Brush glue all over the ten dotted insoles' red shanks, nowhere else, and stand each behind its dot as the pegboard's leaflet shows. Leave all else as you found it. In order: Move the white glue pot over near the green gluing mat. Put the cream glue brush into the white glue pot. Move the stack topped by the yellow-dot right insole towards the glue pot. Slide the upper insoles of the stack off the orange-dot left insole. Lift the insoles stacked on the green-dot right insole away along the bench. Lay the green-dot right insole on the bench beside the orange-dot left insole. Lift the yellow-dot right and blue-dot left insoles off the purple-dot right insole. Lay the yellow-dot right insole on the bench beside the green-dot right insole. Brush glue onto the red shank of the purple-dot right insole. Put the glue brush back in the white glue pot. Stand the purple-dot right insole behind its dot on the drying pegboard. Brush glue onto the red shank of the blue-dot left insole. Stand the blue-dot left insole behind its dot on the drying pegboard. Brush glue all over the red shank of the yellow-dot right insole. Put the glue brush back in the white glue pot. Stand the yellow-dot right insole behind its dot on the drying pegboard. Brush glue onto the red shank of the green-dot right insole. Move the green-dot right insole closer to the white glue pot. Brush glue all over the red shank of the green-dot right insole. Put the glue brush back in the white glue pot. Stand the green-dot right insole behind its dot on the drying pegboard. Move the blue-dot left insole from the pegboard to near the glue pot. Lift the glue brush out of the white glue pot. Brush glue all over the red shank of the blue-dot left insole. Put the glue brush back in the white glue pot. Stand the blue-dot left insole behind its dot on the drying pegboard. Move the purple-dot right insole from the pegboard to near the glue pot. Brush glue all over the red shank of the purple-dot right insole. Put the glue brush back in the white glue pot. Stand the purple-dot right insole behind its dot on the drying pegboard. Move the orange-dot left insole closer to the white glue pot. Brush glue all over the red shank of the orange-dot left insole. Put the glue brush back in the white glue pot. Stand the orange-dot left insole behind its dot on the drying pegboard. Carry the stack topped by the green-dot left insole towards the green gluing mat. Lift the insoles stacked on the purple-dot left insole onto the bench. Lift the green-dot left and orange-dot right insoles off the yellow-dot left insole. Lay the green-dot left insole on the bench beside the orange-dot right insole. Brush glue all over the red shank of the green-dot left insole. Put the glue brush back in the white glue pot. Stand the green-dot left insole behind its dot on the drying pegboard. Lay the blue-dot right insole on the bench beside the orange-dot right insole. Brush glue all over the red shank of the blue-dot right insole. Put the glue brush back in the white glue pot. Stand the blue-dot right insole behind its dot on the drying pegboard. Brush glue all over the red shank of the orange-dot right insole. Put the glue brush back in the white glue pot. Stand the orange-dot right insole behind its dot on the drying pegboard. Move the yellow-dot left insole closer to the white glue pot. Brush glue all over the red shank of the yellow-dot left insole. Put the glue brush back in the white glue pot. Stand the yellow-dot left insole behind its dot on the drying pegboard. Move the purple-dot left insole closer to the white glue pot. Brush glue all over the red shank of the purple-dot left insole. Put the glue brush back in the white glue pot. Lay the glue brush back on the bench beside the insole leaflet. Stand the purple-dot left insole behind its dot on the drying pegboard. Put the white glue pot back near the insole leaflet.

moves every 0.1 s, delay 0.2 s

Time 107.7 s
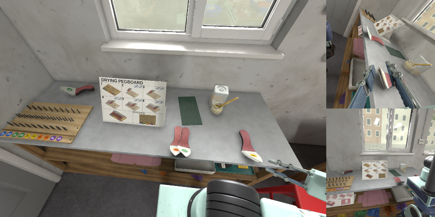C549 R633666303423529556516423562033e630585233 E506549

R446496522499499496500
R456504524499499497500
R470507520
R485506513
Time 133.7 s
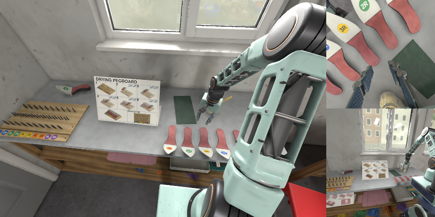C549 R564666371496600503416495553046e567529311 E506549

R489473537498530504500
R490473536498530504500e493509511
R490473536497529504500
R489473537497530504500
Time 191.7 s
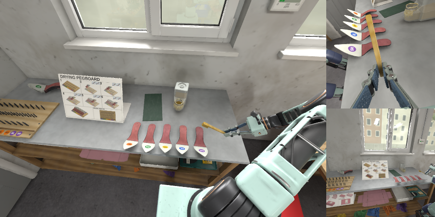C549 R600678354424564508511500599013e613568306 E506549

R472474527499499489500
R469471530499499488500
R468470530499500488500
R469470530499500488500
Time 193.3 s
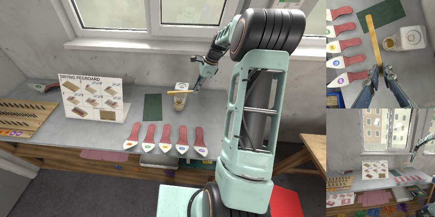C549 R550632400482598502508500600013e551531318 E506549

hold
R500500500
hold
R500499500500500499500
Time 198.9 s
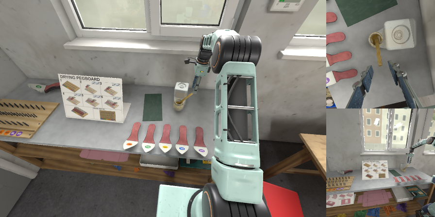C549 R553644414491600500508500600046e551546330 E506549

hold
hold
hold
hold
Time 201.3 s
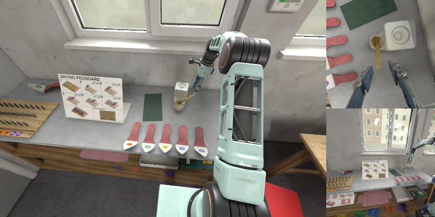C549 R555645414484599501508500600046e555547330 E506549

hold
hold
hold
hold
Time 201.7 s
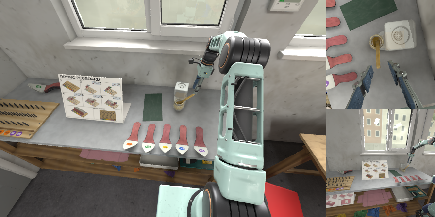C549 R555645414484599501508500600046e555547330 E506549

hold
hold
hold
hold
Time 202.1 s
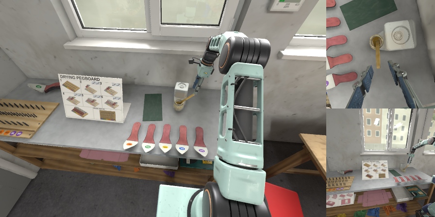C549 R555645414484599501508500600046e555547330 E506549

hold
hold
hold
hold
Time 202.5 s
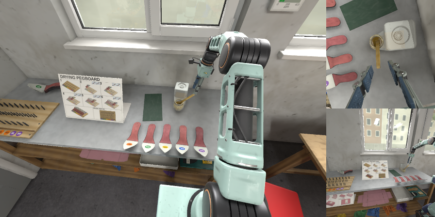C549 R555645414484599501508500600046e555547330 E506549

hold
hold
hold
R500500500500500500490
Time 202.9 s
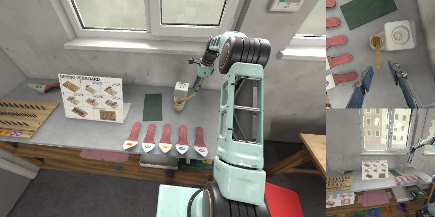C549 R555645414484599501508500600046e555547330 E506549

R499503498500503500500
R498507496500507500500
R497511496500506500500
R497515498500504500500
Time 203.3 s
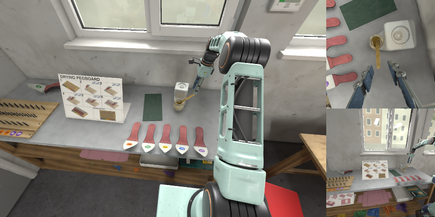C549 R554645413484599502510500599039e555547330 E506549

R497518499
R497518500
R497516500
R498512501
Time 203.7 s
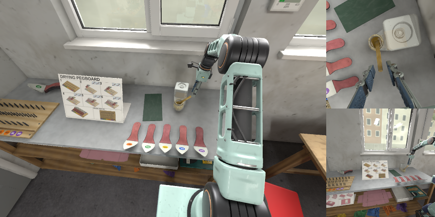C549 R553651412484599502517500599036e554547330 E506549

R499507501
hold
hold
R500500499500500500474
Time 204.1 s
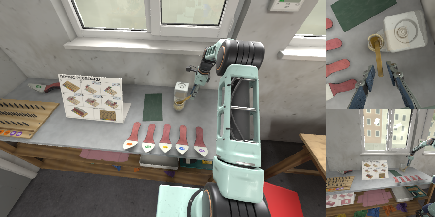C549 R552657412484599502517500599036e554550332 E506549

hold
hold
hold
hold
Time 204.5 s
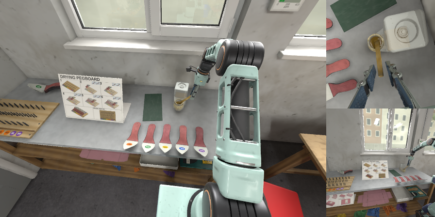C549 R552657412484599502517500599026e554549332 E506549

R500500500500500500496
R500500500500500500496
R500500500500500500504
hold
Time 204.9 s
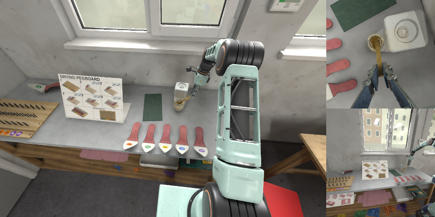C549 R552657412484599502517500599013e554549332 E506549

hold
R497495500499500496500
R493491501499500493500
R489487501499500490500
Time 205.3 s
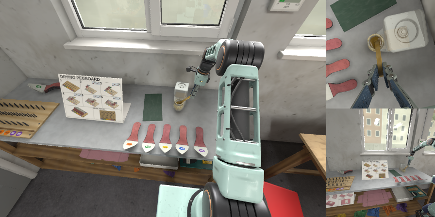C549 R552657412484599502517500599013e554549332 E506549

R489486501498500489500
R489486501498500489500
R489487500498500490500
R491485500498500490500
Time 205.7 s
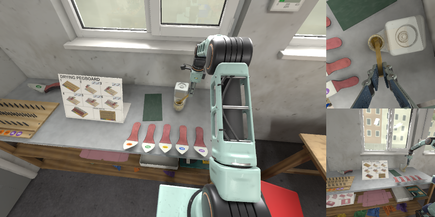C549 R549652412498600501517500599013e545547331 E506549

R492482500498500490500
R493479500498500491500
R495476500498500492500
R497480500499500494500
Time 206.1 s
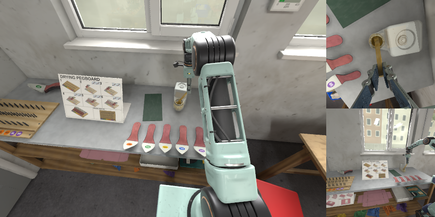C549 R544645412513599498517500599013e535547330 E506549

R498486501499500496500
R499492501499500497500
R499496500
R498498500500500499500
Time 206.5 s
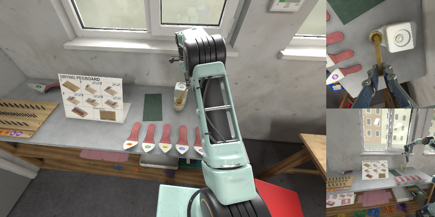C549 R543637413523597496516500599013e530547330 E506549

R499497500
R499498500500500499500
R499497500
R498497500
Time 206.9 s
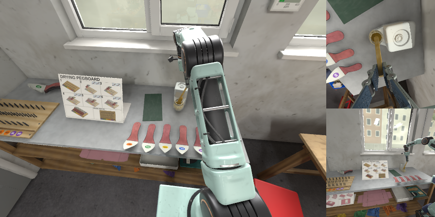C549 R542635413525597496516500599013e529547330 E506549

R499497500500500499500
R499497501
R499497501499500499500
R499498500
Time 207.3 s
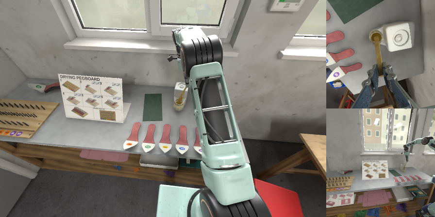C549 R542634413526596496516500599013e528547329 E506549

R499498500500500499500
R498496500
R498496500500500499500
R499497500
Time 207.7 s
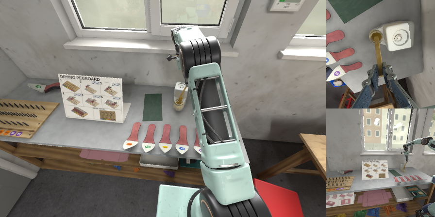C549 R541633413527596495516500599013e528548330 E506549

R499498501
R498497501500500499500
R498497500
hold
